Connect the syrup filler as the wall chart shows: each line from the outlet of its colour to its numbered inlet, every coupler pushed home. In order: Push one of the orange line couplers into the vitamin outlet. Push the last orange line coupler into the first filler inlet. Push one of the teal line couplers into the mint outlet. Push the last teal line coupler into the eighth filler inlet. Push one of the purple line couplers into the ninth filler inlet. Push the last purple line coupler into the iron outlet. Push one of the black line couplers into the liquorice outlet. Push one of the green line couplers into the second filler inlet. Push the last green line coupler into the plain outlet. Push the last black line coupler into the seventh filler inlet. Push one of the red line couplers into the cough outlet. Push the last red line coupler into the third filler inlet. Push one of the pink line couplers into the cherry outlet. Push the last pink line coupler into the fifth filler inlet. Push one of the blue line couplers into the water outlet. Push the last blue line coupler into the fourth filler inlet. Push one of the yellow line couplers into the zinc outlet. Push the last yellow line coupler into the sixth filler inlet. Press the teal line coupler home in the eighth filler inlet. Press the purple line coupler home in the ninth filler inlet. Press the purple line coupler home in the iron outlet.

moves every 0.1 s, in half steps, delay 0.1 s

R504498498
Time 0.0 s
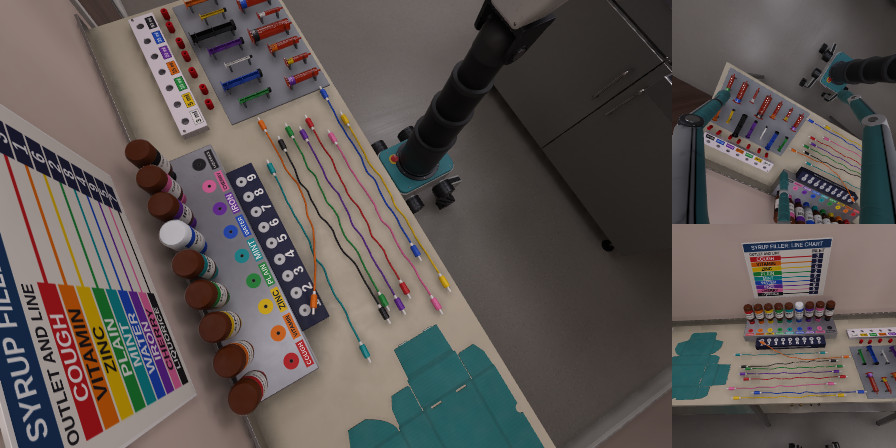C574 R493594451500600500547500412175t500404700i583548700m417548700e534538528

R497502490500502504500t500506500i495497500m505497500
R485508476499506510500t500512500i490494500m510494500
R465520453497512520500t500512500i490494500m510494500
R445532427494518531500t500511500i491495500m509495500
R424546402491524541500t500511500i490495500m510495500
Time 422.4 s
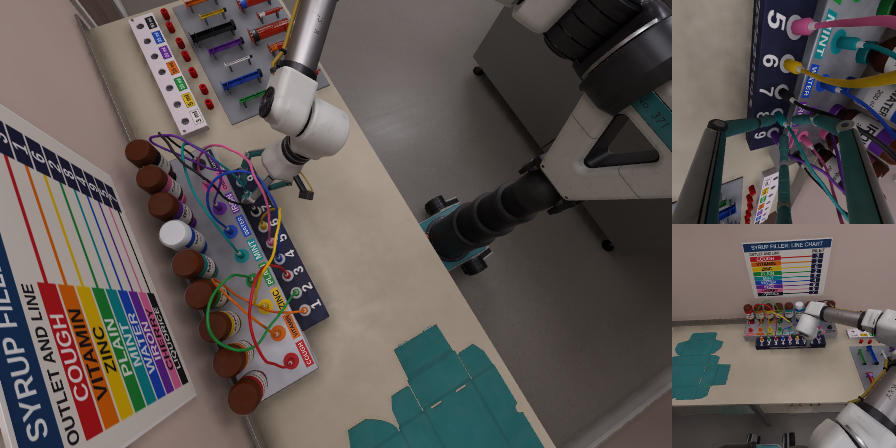C574 R463674319444582493418443490029t500479700i518510699m482510700e523576403

R553458565501466497500
R519472585501450497500
R487488589500444500500e596560637
R460504565498452501500e570550592
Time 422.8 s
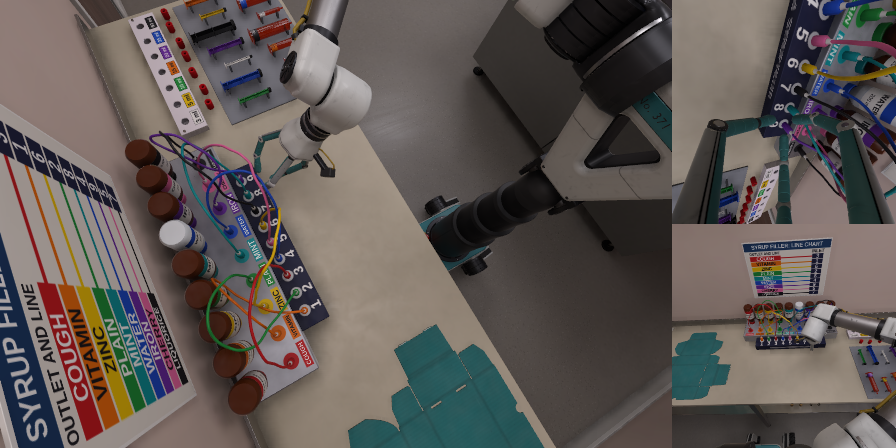C574 R470668328447583484421444475029t500479700i518510699m482510700e535579423

R446516531499468503500
R443524499499482503500
R444528480
R446528472
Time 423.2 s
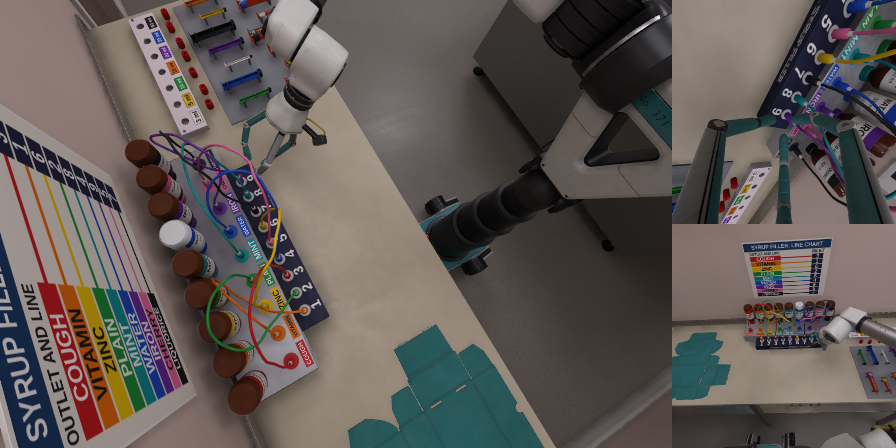C574 R463670333450583474426444462029t500479700i518510699m482510700e538583427

R452528474
R461522478
R473516483
R485508490
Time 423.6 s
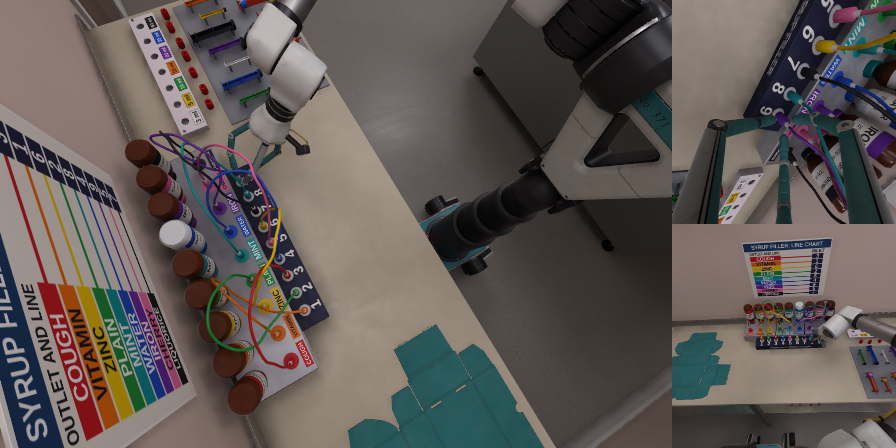C574 R455675329450583474427444461029t500479700i518510699m482510700e533583420

hold
R498500496
hold
Ri500499501
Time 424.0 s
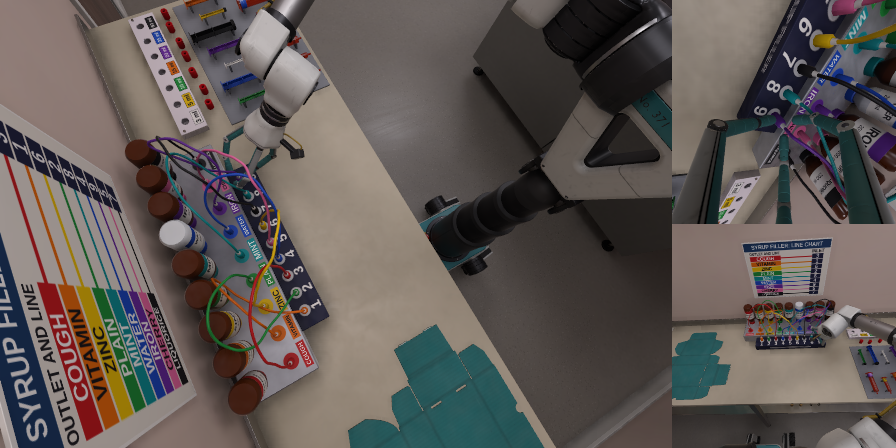C574 R453676328450582473427443462029t500479700i518511699m482510700e531583418

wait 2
R504500498i500499500
R504502498t500503500i497497500m503498500
Rt500505500i495496500m505497500
Rt500505500i495497500m505497500
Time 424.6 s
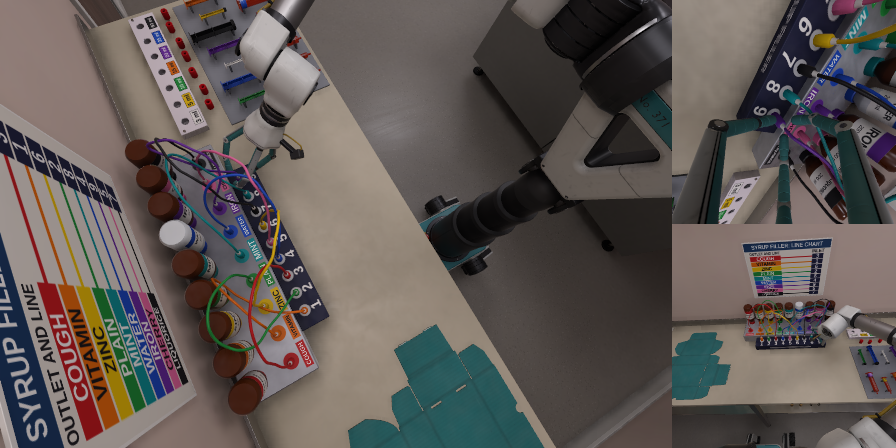C574 R453677328450582473427443462022t500482700i515508700m485509700e531583418

Rt500500499i494497500m505497500
Rt500499500i494497500m505497500
Rt500499500i494497500m505497500
Ri494497499m505497499
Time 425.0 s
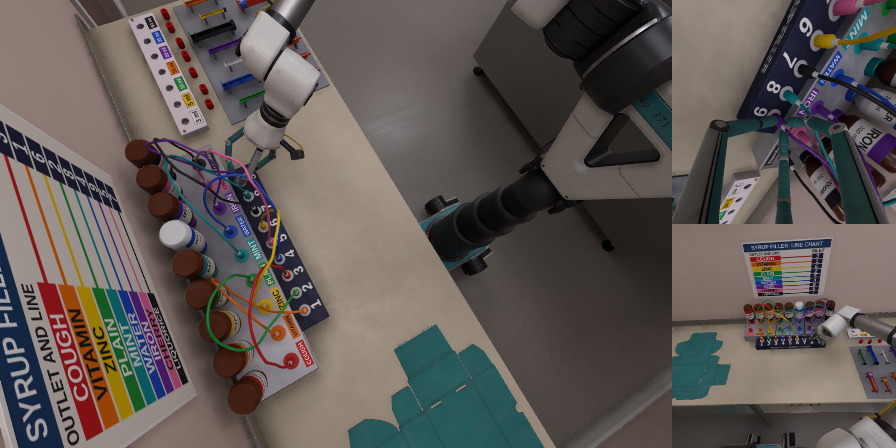C574 R453677328450582473427443461013t500482700i509505700m491505700e531583418

Ri494497499m501499499
Rt500505498i493496497m506496497
Rt500513496i483491492m517491493
Rt500520493i475486487m525486488
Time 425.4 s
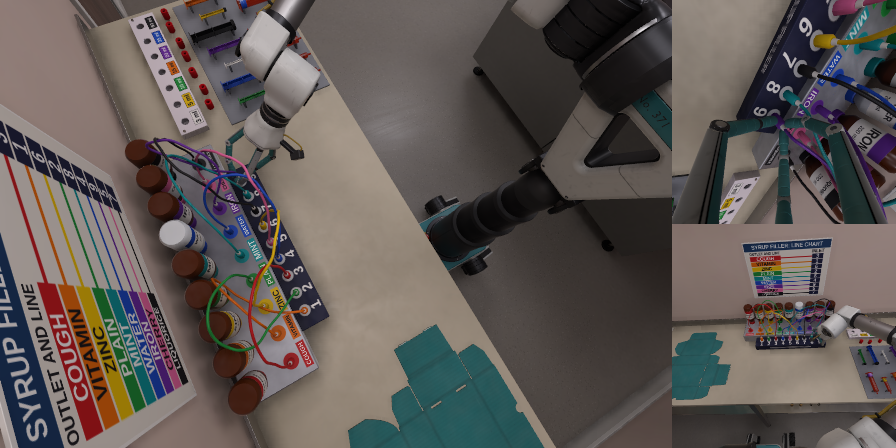C574 R453677328450582473427443461010t500483699i507504700m492505699e531583418

Rt500515495i480489490m519489491
Rt500516494i478487489m521487490
R504500500
R504504500t500517494m522486489
R505510502i477486488
R505518502t500518494i476485487m524485488
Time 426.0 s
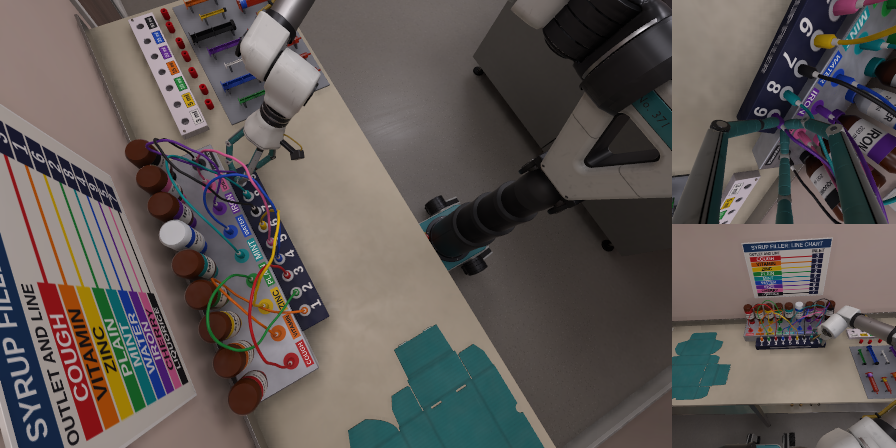C574 R453677328450582473427443461006t500485698i505504699m494505699e531583418

R506522503t500519493i474484486m526483486
R506526503i474483486
R507522505
R510522506
